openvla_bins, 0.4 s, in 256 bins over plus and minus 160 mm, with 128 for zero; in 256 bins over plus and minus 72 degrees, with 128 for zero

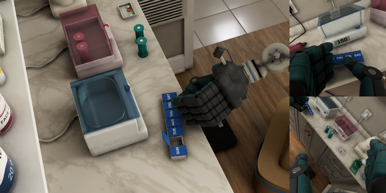R 145 -550 1190, -55 82 16, -83 -56 -4, 156, tips 0 -96 181, 43 93 184, 14 93 184, -14 93 184, -43 93 184. L 115 21 1047, -86 45 25, -9 -60 79, 23, tips 0 26 181, 43 -22 183, 14 -22 183, -14 -22 183, -43 -22 183. Camera 916, -9 -59 -80

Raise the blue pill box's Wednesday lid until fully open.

128 128 128 128 128 128 255 128 128 128 128 128 128 128 128 128 128 128 128 128 128 128 118 135 135 128 129 127 36 128 128 128 128 128 128 128 128 128 128 128 128 128 128 128
